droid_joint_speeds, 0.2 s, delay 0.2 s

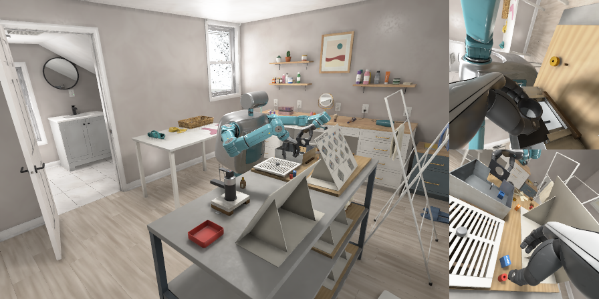R joints 97 47 -57 88 100 -84 -25, 568 -211 153, 0 0 -100, 40 92 0, 50, tips 15 14 124, 21 79 125, 4 79 126. L joints 93 52 -65 91 135 -113 -135, 438 227 115, 2 -55 -83, 100 2 0, 44, tips 15 -17 124, 21 -75 125, 4 -75 125. Torso joints 196. Base. Camera 1250 -1461 665, -66 68 -32, 73 69 -4

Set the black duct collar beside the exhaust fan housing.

[0.00, 0.00, 0.00, 0.00, 0.00, 0.00, 0.00, 0.48, 0.000, 0.000, 0.000, 0.000, 0.000, 0.000, 0.000, 0.000, 0.000, -0.13, 0.02, -0.02, 0.03, -0.11, 0.07, -0.10, 0.70, 0.000, 0.000, 0.000, 0.000, 0.000, 0.000, 0.000, 0.000, 0.000, 0.000, 0.000, 0.000, 0.00]
